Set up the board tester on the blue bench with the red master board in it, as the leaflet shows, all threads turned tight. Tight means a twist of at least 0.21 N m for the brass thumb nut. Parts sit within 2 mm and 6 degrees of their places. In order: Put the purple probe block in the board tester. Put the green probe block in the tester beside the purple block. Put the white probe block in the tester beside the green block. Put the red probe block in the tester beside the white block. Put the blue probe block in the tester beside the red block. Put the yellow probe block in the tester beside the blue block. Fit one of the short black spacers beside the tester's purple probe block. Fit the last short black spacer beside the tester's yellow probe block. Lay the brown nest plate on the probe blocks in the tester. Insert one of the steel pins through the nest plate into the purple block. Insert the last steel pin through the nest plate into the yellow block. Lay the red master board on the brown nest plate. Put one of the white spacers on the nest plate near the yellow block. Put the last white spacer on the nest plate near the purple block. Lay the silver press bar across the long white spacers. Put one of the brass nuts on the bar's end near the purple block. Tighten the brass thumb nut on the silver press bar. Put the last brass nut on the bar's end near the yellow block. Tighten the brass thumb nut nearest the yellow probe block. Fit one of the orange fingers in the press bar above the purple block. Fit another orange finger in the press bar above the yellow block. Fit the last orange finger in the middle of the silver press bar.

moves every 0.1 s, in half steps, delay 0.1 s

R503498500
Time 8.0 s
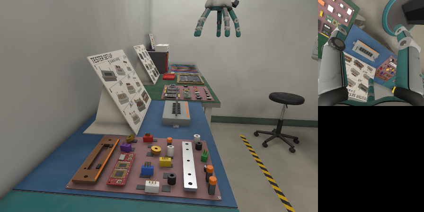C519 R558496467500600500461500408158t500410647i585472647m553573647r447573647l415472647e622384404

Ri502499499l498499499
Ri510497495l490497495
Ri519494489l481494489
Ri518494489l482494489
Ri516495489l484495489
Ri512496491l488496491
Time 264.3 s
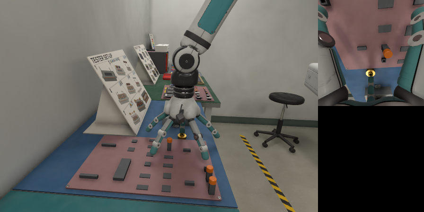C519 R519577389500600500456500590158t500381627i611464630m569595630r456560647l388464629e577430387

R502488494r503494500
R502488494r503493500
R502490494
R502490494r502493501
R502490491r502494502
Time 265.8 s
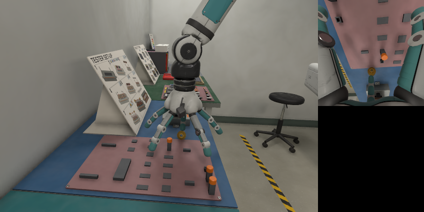C519 R518571382500600500456500590158t500381627i611464630m569595630r456561645l388464629e580427384

R502496489r501499502
R502496489
R501494490
R501484493
R501474496
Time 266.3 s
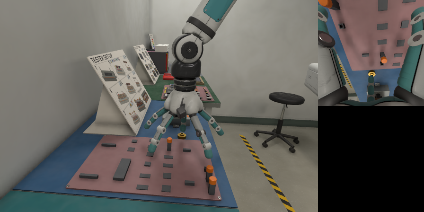C519 R518570379500600500456500590158t500381627i611464630m569595630r457560647l388464629e580426383

R501478498
hold
hold
hold
hold
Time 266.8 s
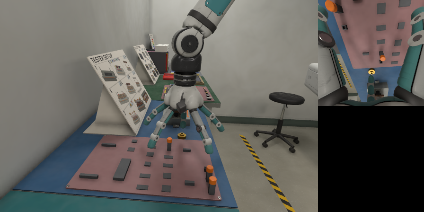C519 R518567379500600500456500590158t500381627i611464630m569595630r457560647l388464629e582425382

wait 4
R504506517
R506514536
R506520548
R506520548
R506524539
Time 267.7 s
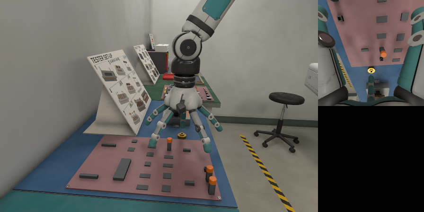C519 R519569385500600500456500590158t500381627i611464630m569595630r457560647l388464629e581426385

R505526531
R504528520
R502526510
R501518498
R500508487
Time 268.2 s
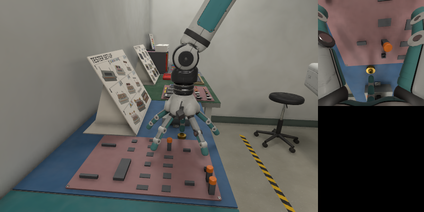C519 R519577392500600500456500590158t500381627i611464630m569595630r457560647l388464629e577430389

R500502484
R502500489r500499500
R502498494r501498500
Rr501497500
Rr502496500
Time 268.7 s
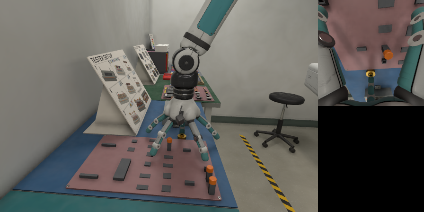C519 R519578389500600500456500590158t500381627i611464630m569595630r456561646l388464629e576431388

Rr502494500
Rr503493500
R501498498r503493501
Rr504492502
hold
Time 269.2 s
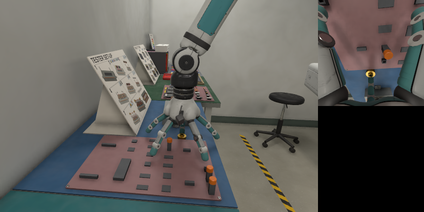C519 R519578389500600500456500590158t500381627i611464630m569595630r456560646l388464629e576431387

Rr505492503
hold
Rr505491502
Rr505491501
Rr504493500
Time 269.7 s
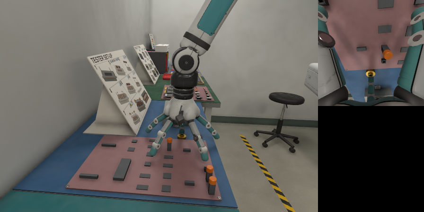C519 R519578389500600500456500590158t500381627i611464630m569595630r456560648l388464629e576431387

R503494497r503494500
R504490495r502495500
R502488494r502495500
R501488496
R501488496r503493500
